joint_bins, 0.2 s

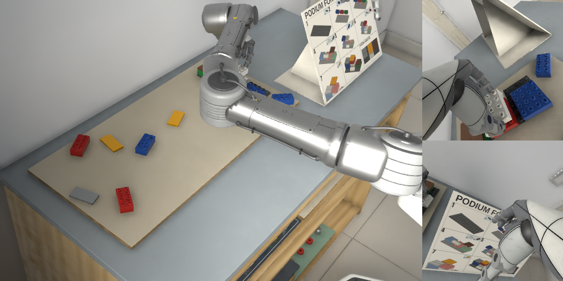R joints 83 60 -40 101 -109 100 -128, 610 -177 299, 0 0 -100, 100 0 0, 104, tips 9 -10 133, 25 112 135, 7 113 135, -11 113 131. L joints 77 48 -63 81 105 -61 -30, 744 127 91, 0 -1 -100, -29 96 -1, 40, tips 12 -11 134, 16 -86 135, 7 -48 68, -11 -47 60. Torso joints 576. Base. Camera -295 985 979, 60 -45 -66, -54 -84 9

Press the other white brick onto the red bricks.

128 128 128 128 128 128 128 255 128 128 128 128 128 128 128 128 128 128 128 128 128 128 128 128 128 128 128 60 128 128 128 128 128 128 128 128 128 128 128 128 128 128 128 128
